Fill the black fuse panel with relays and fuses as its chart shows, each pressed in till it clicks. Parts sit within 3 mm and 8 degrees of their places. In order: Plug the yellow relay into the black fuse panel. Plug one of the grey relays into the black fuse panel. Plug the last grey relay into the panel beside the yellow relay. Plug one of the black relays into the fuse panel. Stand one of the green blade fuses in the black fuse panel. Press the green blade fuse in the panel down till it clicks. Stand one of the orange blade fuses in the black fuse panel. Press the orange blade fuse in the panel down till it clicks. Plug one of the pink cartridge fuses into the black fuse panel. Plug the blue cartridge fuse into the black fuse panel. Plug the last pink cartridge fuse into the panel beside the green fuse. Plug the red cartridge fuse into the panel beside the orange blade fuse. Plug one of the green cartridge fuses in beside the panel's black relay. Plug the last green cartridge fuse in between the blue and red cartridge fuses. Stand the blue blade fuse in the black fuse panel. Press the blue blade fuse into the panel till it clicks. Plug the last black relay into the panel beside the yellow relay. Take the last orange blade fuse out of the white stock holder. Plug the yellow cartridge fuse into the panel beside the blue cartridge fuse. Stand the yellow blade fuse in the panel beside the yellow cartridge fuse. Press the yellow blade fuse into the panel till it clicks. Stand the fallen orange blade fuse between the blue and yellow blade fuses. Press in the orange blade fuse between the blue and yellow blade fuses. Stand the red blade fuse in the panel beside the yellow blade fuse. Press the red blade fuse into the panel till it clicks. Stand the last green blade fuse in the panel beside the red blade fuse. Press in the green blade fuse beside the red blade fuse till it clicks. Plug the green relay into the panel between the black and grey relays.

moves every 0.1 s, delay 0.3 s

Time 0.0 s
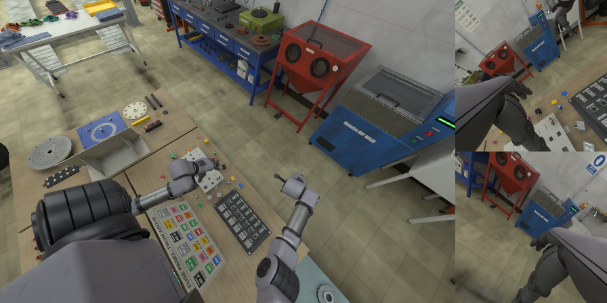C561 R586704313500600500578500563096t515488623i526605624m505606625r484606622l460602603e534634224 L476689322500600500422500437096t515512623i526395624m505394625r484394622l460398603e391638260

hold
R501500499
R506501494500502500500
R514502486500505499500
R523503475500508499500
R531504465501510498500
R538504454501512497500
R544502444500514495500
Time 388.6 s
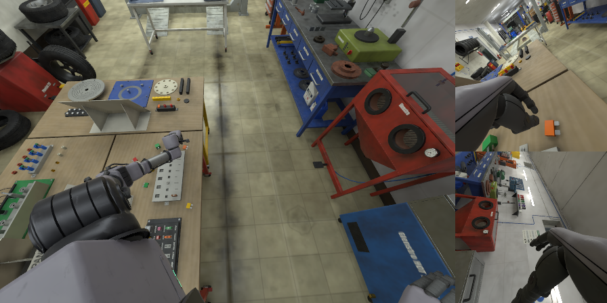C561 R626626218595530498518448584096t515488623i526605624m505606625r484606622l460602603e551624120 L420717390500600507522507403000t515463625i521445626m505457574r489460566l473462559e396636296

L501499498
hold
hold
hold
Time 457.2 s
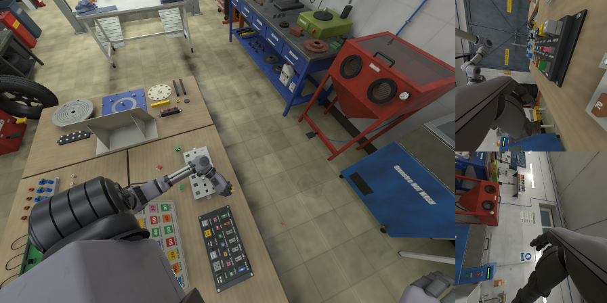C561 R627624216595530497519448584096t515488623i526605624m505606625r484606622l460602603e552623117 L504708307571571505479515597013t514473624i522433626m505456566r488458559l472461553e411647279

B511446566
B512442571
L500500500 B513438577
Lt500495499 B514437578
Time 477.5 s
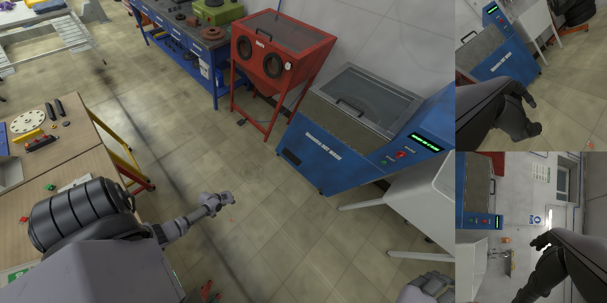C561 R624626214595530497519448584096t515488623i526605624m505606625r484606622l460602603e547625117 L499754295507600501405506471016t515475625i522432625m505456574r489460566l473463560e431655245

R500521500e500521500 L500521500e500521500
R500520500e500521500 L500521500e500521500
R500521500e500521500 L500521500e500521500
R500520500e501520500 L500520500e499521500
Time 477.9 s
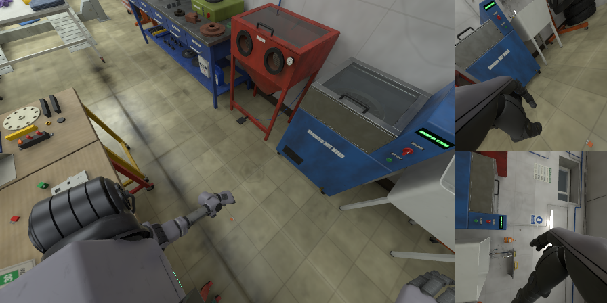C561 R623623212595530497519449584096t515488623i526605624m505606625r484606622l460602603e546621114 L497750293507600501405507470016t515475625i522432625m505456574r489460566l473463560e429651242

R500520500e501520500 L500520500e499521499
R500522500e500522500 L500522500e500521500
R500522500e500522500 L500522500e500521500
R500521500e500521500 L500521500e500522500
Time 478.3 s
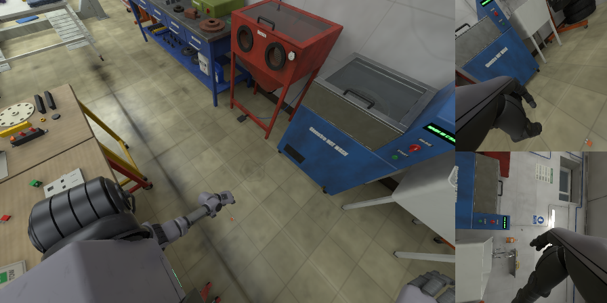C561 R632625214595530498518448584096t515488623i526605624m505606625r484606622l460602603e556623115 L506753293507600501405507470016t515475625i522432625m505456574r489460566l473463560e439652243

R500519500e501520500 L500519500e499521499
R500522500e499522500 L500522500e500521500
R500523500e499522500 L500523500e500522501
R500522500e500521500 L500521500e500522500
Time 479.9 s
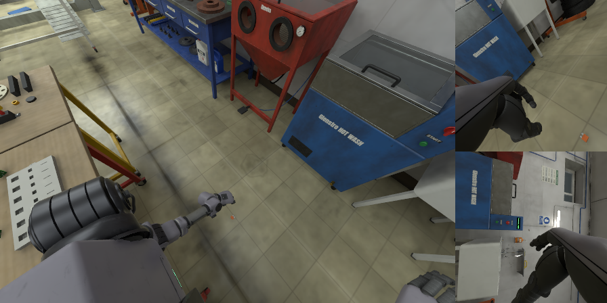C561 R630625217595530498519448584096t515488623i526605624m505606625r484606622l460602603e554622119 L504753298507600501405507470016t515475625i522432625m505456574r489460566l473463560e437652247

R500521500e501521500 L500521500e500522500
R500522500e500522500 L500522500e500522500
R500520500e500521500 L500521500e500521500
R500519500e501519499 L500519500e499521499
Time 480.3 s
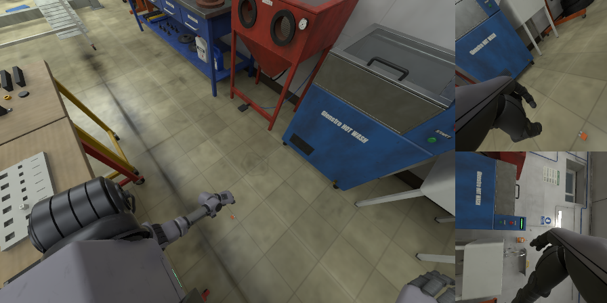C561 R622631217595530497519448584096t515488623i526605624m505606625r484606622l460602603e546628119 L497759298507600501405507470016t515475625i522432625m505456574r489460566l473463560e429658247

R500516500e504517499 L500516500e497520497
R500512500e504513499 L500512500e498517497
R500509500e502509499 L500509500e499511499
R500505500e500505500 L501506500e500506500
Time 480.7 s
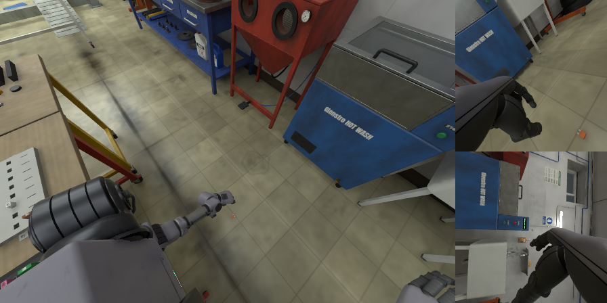C561 R629625216595530498518448584096t515488623i526605624m505606625r484606622l460602603e553623118 L503753296507600501405507470016t515475625i522432625m505456574r489460566l473463560e435653245

hold
L500501500
hold
R500501500
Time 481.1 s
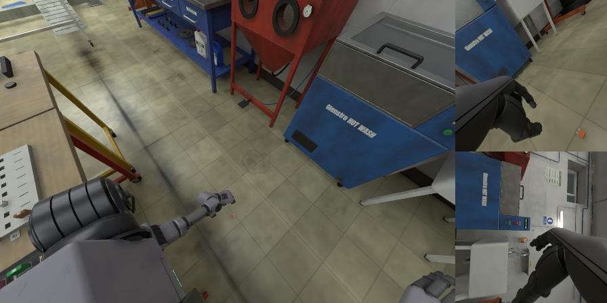C561 R626627212595530497519448584096t515488623i526605624m505606625r484606622l460602603e551626113 L500756293507600501405507470016t515475625i522432625m505456574r489460566l473463560e431657241

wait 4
R500501500
L500501500
R500501500
R500501500 L500501500
R500502500 L500501500
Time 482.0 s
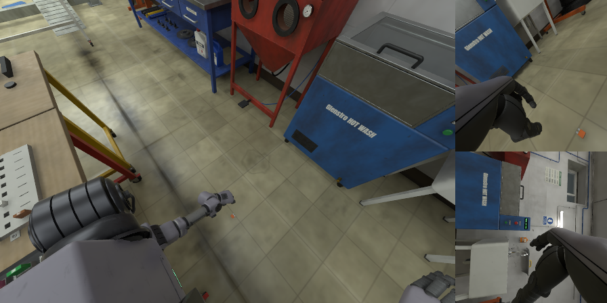C561 R626627212595530497519448584096t515488623i526605624m505606625r484606622l460602603e550626114 L500755293507600501405507470016t515475625i522432625m505456574r489460566l473463560e432657241

L500502500
R500502500e502501499 L500502500e499503499
L500502500
R500501500
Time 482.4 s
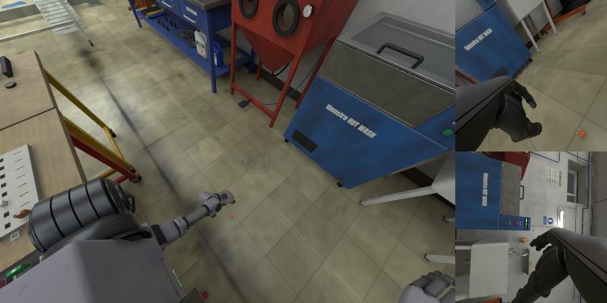C561 R626628212595530497519448584096t515488623i526605624m505606625r484606622l460602603e550627114 L500756292507600501405507470016t515475625i522432625m505456574r489460566l473463560e432657241

R500501500 L500502500
R500503500e500503500 L500503500e500503500
R500503500e501503500 Le499504499
R500503500e501503500 L500502500
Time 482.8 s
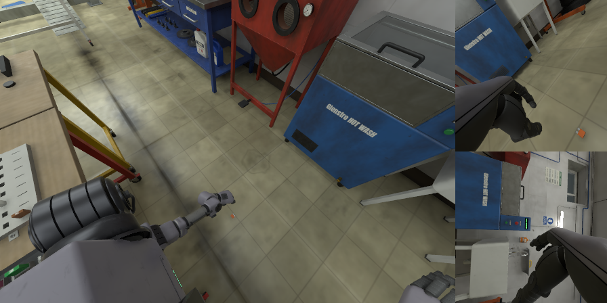C561 R626627212595530497519449584096t515488623i526605624m505606625r484606622l460602603e550626114 L500756293507600501405507470016t515475625i522432625m505456574r489460566l473463560e432657241

R500502500e500502500 L500503500
R500503500e500503500 L500504500
R500503500 L500503500
R500503500 L500503500
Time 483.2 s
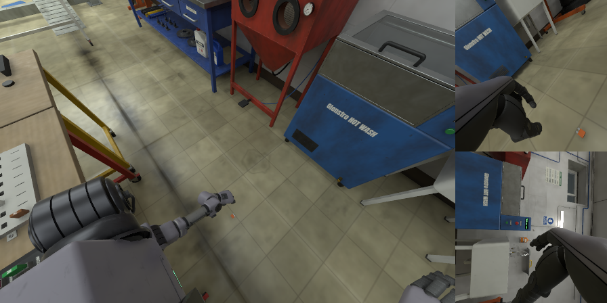C560 R629621216595530498519449584096t515488623i526605624m505606625r484606622l460602603e554620117 L503749296507600501405507470016t515475625i522432625m505456574r489460566l473463560e435651244

R500503500e500503500 L500503500e500503500
R500504500e501504500 L500503500e499505499
R500504500e501504499 L500503500e499505499
R500503500e500503500 L500504500e500504500
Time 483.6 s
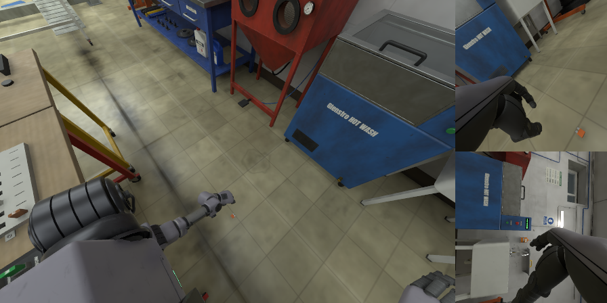C560 R629621216595530498519448584096t515488623i526605624m505606625r484606622l460602603e554620117 L503749296507600501405506470016t515475625i522432625m505456574r489460566l473463560e435651245

R500504500e500504500 L500504500e500504501
R500504500e500504500 L500504500e500504500
R500504500e500504500 L500504500e500504500
R500504500e500504500 L500504499e500504500
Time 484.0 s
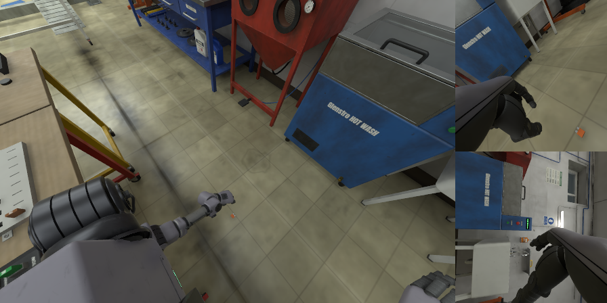C560 R621622217595530498518449584096t515488623i526605624m505606625r484606622l460602603e546621119 L495750298507600501405507470016t515475625i522432625m505456574r489460566l473463560e427652246

R500504500e500504500 L500504500e500504500
R500504500e500504500 L500505500e500504500
R500505500e500504500 L500505500e500505500
R500505500e500505500 L500504500e500505500
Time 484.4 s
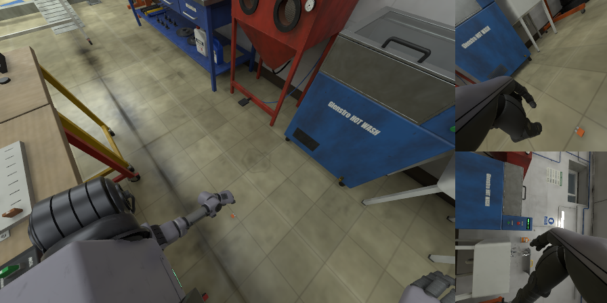C560 R621622217595530498518449584096t515488623i526605624m505606625r484606622l460602603e546621119 L495750298507600501405507470016t515475625i522432625m505456574r489460566l473463560e427652246

R500505500e500505500 L500504500e500505500
R500505500e500505500 L500505500e500505500
R500505500e500505500 L500505500e500505500
R500505500e500505500 L500505500e500505500
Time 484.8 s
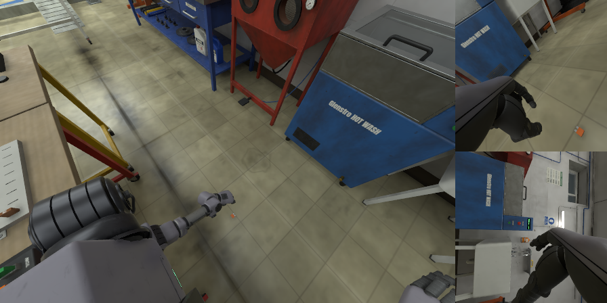C561 R627624217595530498518449584096t515488623i526605624m505606625r484606622l460602603e552623119 L501752298507600501405507470016t515475625i522432625m505456574r489460566l473463560e432654246

R500505500e500505500 L500505500e500505500
R500505500e500505500 L500505500e500505500
R500505500e500505500 L500505500e500505500
R500505500e500505500 L500506500e500505500
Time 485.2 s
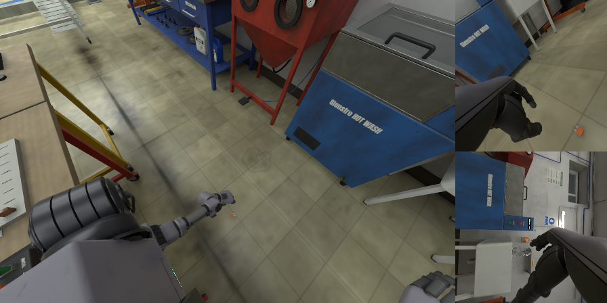C561 R632624215595530496520448583096t515488623i526605624m505606625r484606622l460602603e555623117 L507752297507600501404507471016t515475625i522432625m505456574r489460566l473463560e438653246

R500505500e500505500 L500506500e500506500
R500505500e500505500 L500505500e500506500
R500505500e500505500 L500505500e500506500
R500506500e500505500 L500506500e500505500
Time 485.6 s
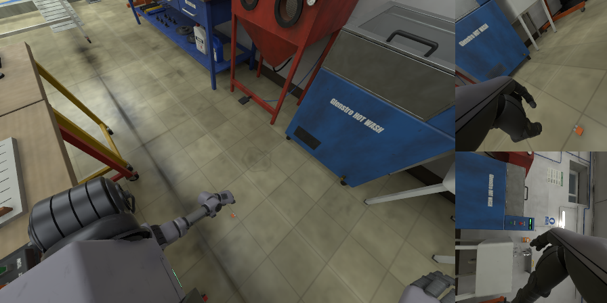C561 R627625213595530497519448584096t515488623i526605624m505606625r484606622l460602603e552624115 L502753294507600501405507470016t515475625i522432625m505456574r489460566l473463560e433655242

R500506500e500506500 L500506500e500506500
R500506500e500506500 L500505500e500506500
R500505500e500506500 L500505500e500506500
R500505500e500505500 L500506500e500505500
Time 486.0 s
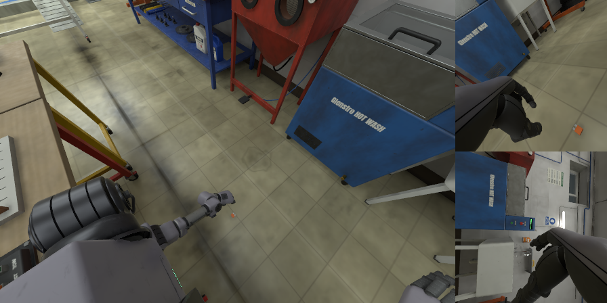C562 R626626213595530497519448584096t515488623i526605624m505606625r484606622l460602603e551624115 L500754294507600501405506470016t515475625i522432625m505456574r489460566l473463560e432655242

R500506500e500506500 L500506500e500506500
R500506500e500506500 L500506500e500506500
R500506500e500506500 L500506500e500506500
R500505500e500505500 L500506500e500505500
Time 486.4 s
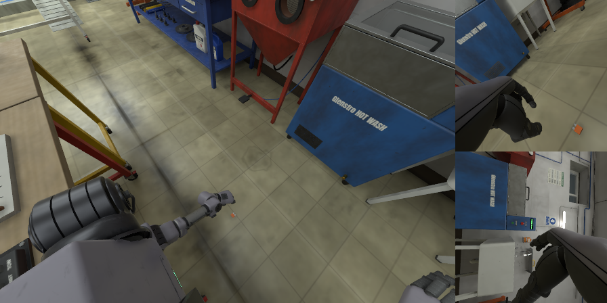C561 R625625218595530497519448584096t515488623i526605624m505606625r484606622l460602603e550624120 L500753299507600501405507471016t515475625i522432625m505456574r489460566l473463560e432654248

R500506500e500506500 L500506500e500506500
R500506500e500506500 L500505500e500506500
R500506500e500506500 L500505500e500506500
R500506500e500505500 L500505500e500506500
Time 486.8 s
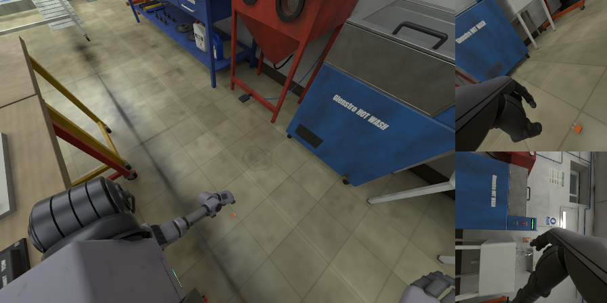C561 R625623215595530497519448584096t515488623i526605624m505606625r484606622l460602603e550622117 L500751296507600501405506470016t515475625i522432625m505456574r489460566l473463560e431653245

R500506500e500506500 L500506500e500506500
R500505500e500506500 L500506500e500506500
R500505500e500506500 L500506500e500506500
R500505500e500505500 L500506500e500505500
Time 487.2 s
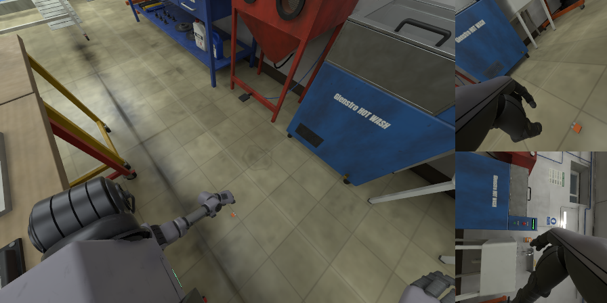C561 R625623215595530497519448584096t515488623i526605624m505606625r484606622l460602603e550622117 L500751296507600501405506470016t515475625i522432625m505456574r489460566l473463560e431653245

R500506500e500505500 L500505500e500505500
R500506500e500506500 L500505500e500505500
R500506500e500506500 L500506500e500506500
R500505500e500506500 L500506500e500506500
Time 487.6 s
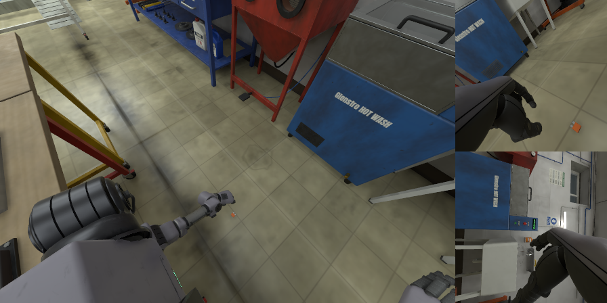C561 R628622218595530498518448584096t515488623i526605624m505606625r484606622l460602603e554621119 L503750298507600501405507470016t515475625i522432625m505456574r489460566l473463560e434652246

R500505500e500505500 L500505500e500506500
R500505500e500505500 L500505500e500505500
R500506500e500505500 L500506500e500505500
R500506500e500505500 L500505500e500505500
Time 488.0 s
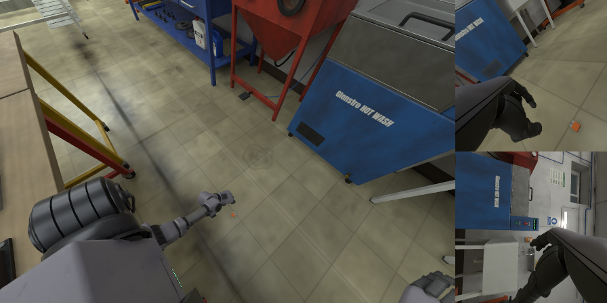C561 R627624214595530496520449583096t515488623i526605624m505606625r484606622l460602603e550623116 L503752296507600500404506472016t515475625i522432625m505456574r489460566l473463560e433654246

R500505500e500505500 L500505500e500505500
R500505500e500505500 L500505500e500505500
R500505500e500505500 L500505500e500505500
R500505500e500505500 L500504500e500505500
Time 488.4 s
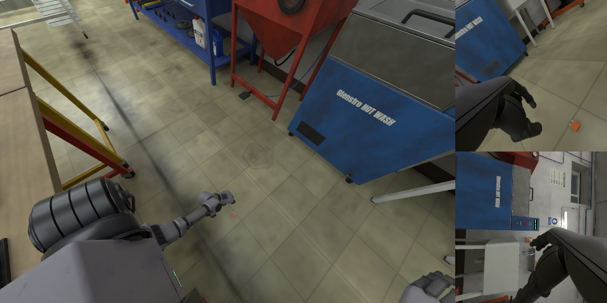C561 R624620215595530496519449583096t515488623i526605624m505606625r484606622l460602603e548619117 L500748297507600501404507471016t515475625i522432625m505456574r489460566l473463560e431650246

R500504500e500505500 L500505500e500505500
R500504500e500504500 L500505500e500505500
R500504500e500504500 L500505500e500504500
R500505500e500504500 L500504500e500504500
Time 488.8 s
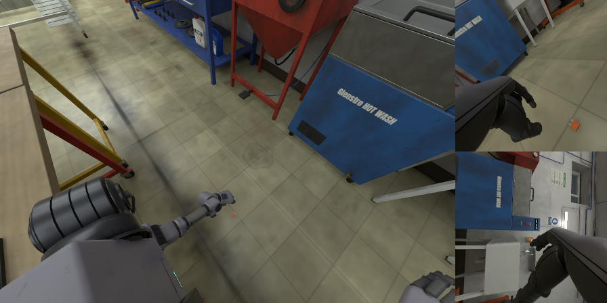C561 R631619216595530498518448584096t515488623i526605624m505606625r484606622l460602603e556618117 L505747296507600501405507469016t515475625i522432625m505456574r489460566l473463560e436649244

R500505500e500505500 L500504500e500504500
R500504500e500504500 L500504500e500504500
R500504500e500504500 L500504500e500504500
R500504500e500504500 L500504500e500504500
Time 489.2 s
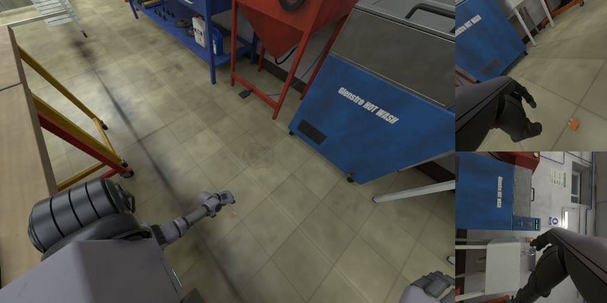C561 R620622215595530498518449584096t515488623i526605624m505606625r484606622l460602603e545621116 L494750295507600501405507470016t515475625i522432625m505456574r489460566l473463560e426652244

R500504500e500504500 L500504500e500504500
R500504500e500504500 L500504500e500504500
R500503500e500503500 L500504500e500504500
R500503500e500503500 L500503500e500503500
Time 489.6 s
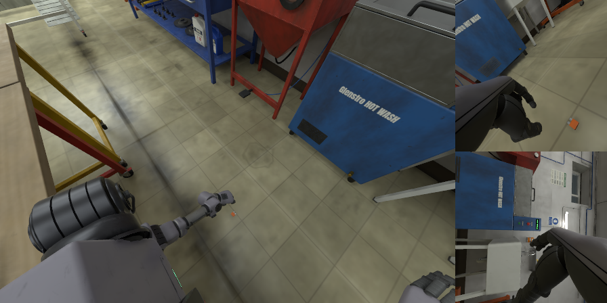C561 R628626213595530497519448584096t515488623i526605624m505606625r484606622l460602603e553625115 L503754294507600501405507470016t515475625i522432625m505456574r489460566l473463560e434656243

R500503500e500503500 L500503500e500503500
R500504500e500503500 L500503500e500503500
R500503500e500503500 L500503500e500503500
R500503500e500503500 L500503500e500503500
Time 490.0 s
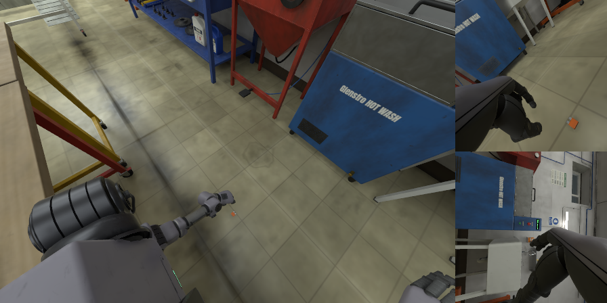C561 R628626213595530497519448584096t515488623i526605624m505606625r484606622l460602603e553625115 L503754294507600501405507470016t515475625i522432625m505456574r489460566l473463560e434656243

L500503500e500503500
R500502500 L500502500e500503500
R500502500 L500502500e500502500
R500503500 L500502500e500502500
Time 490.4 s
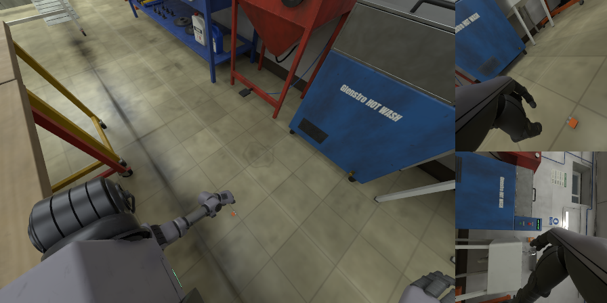C561 R628622217595530497519449584096t515488623i526605624m505606625r484606622l460602603e553621119 L503750298507600501405506470016t515475625i522432625m505456574r489460566l473463560e434652246

R500503500 L500502500e500502500
L500502500
R500501500 L500502500
R500501500
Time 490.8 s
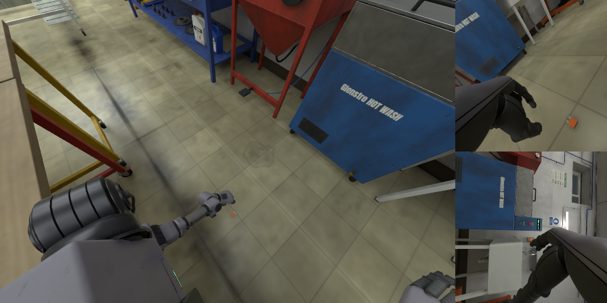C561 R628622217595530497519448584096t515488623i526605624m505606625r484606622l460602603e553621119 L503750298507600501405507470016t515475625i522432625m505456574r489460566l473463560e434652246

R500502500 L500501500
L500501500
R500501500e502501500 L500501500e499503499
L501501500
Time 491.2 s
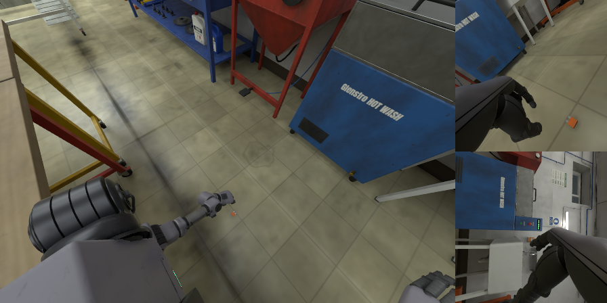C561 R628622217595530497519448584096t515488623i526605624m505606625r484606622l460602603e552621119 L503750298507600501405507470016t515475625i522432625m505456574r489460566l473463560e434652247

hold
R500500500
L500501500
hold
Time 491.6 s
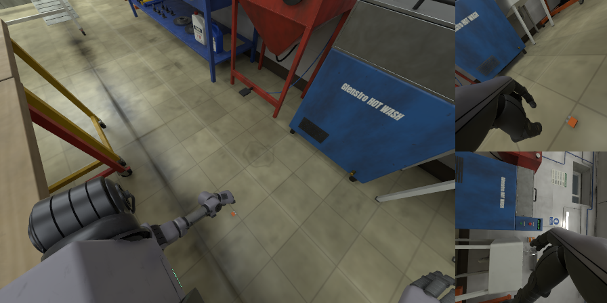C561 R627623216595530497519449584096t515488623i526605624m505606625r484606622l460602603e552621117 L502751297507600501405506471016t515475625i522432625m505456574r489460566l473463560e434652246

hold
hold
hold
hold
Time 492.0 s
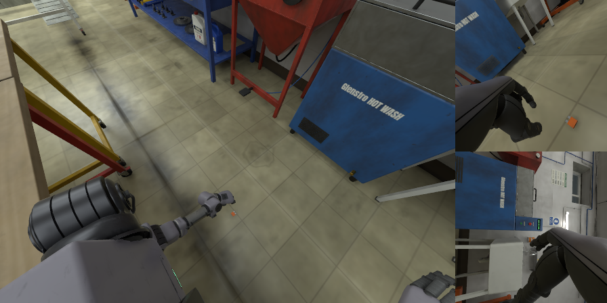C561 R627623216595530497519448584096t515488623i526605624m505606625r484606622l460602603e552621117 L503751297507600501405507471016t515475625i522432625m505456574r489460566l473463560e434652246

R500501500
hold
R500501500 L500501500
R500501500 L500502500
Re501502500 Le499503500
R500502500 L500502500
R500502500 L499502500
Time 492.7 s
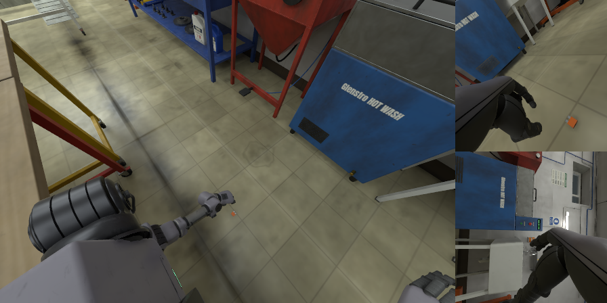C561 R627623216595530497519448584096t515488623i526605624m505606625r484606622l460602603e552622118 L503751297507600501405507471016t515475625i522432625m505456574r489460566l473463560e434652246

R500502500e501502500 L500502500e499503500
R500503500 L500502500e499504499
R500502500 L500503500e499504499
R500502500 L500503500e500502500
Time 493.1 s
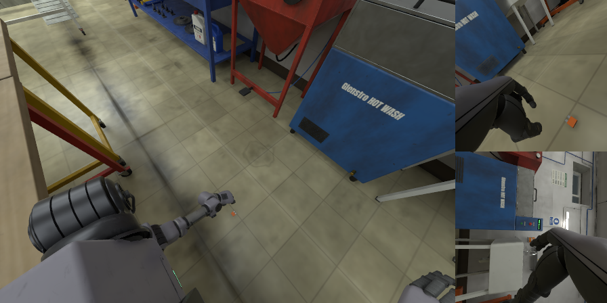C561 R627623215595530497519448584096t515488623i526605624m505606625r484606622l460602603e552622118 L502751297507600501405507471016t515475625i522432625m505456574r489460566l473463560e434652246

R500503500 L500503500e500503500
R500504500 L500503500e500503500
R500504500 L500504500e500504500
R500504500 L500504500e500504500
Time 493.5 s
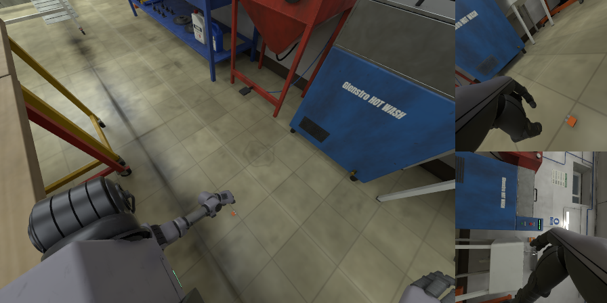C561 R623620218595530497519449584096t515488623i526605624m505606625r484606622l460602603e548619120 L498749299507600501405507470016t515475625i522432625m505456574r489460566l473463560e429650248

R500504500 L500504500e500504500
R500504500 L500504500e500504500
R500504500 L500504500e500504500
R500504500 L500504500e500505500
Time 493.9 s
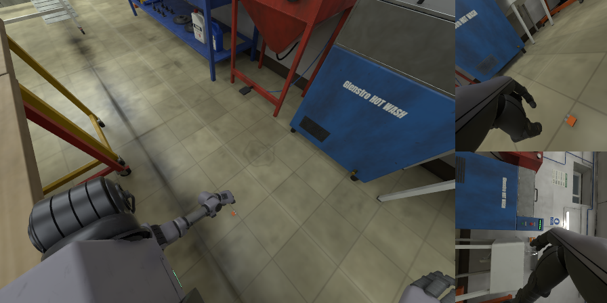C561 R623621218595530497519449584096t515488623i526605624m505606625r484606622l460602603e548619120 L498749299507600501405507470016t515475625i522432625m505456574r489460566l473463560e429650248

R500505500 L500505500e500505500
R500505500 L500505500e500505500
R500505500 L500505500e500505500
R500505500 L500505500e500505500
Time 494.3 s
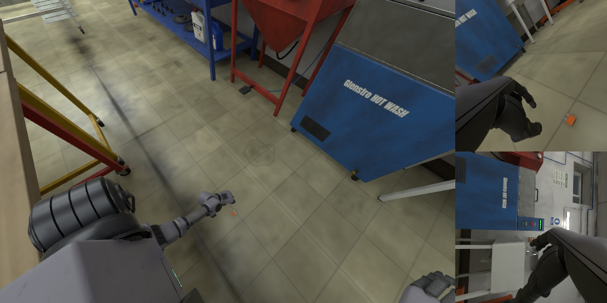C561 R623623219595530497519449584096t515488623i526605624m505606625r484606622l460602603e548622121 L498751300507600501405507470016t515475625i522432625m505456574r489460566l473463560e429653248

R500505500 L500505500e500505500
R500505500 L500505500e500505500
R500506500 L500506500e500506500
R500506500 L500506500e500506500
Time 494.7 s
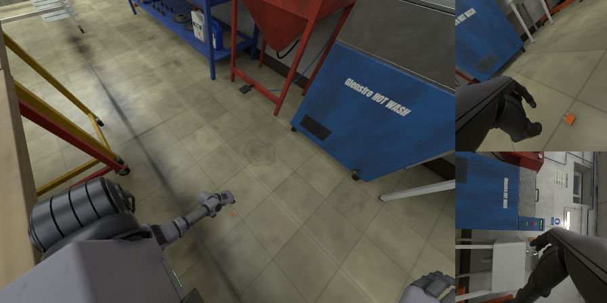C561 R626627215595530497519448584096t515488623i526605624m505606625r484606622l460602603e551626116 L501755295507600501405507470016t515475625i522432625m505456574r489460566l473463560e432656244

R500505500 L500505500e500505500
R500505500 L500505500e500505500
R500506500 L500506500e500506500
R500506500 L500506500e500506500
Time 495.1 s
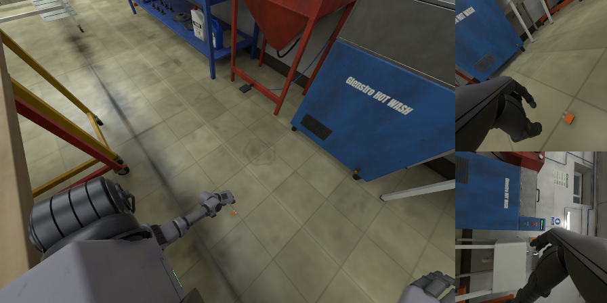C561 R629619218595530498518449584096t515488623i526605624m505606625r484606622l460602603e554618120 L503747299507600501405507470016t515475625i522432625m505456574r489460566l473463560e435649247

R500505500 L500505500e500506500
R500505500 L500505500e500505500
R500506500 L500506500e500506500
R500506500 L500506500e500506500
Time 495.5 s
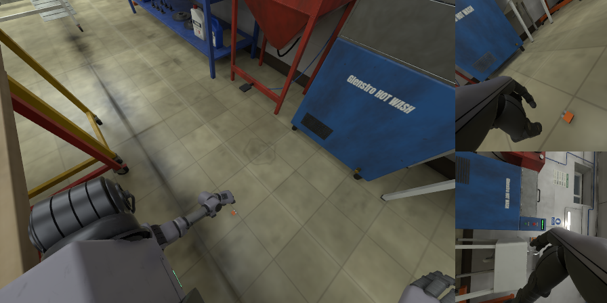C561 R627626215595530498518448584096t515488623i526605624m505606625r484606622l460602603e552624116 L501754295507600501405507470016t515475625i522432625m505456574r489460566l473463560e433655244

R500506500 L500506500e500506500
R500505500 L500505500e500505500
R500505500 L500505500e500505500
R500505500 L500505500e500505500
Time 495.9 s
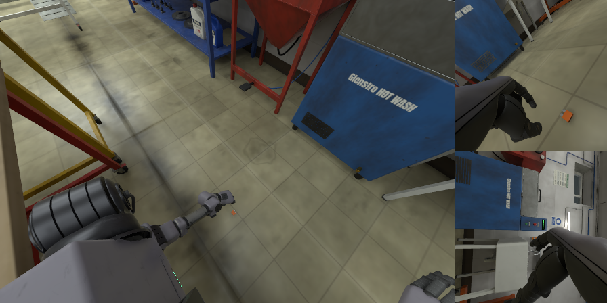C561 R627623219595530498518449584096t515488623i526605624m505606625r484606622l460602603e553622120 L501751299507600501405507469016t515475625i522432625m505456574r489460566l473463560e433653247

R500506500 L500506500e500506500
R500506500 L500506500e500506500
R500505500 L500505500e500505500
R500504500 L500504500e500504500
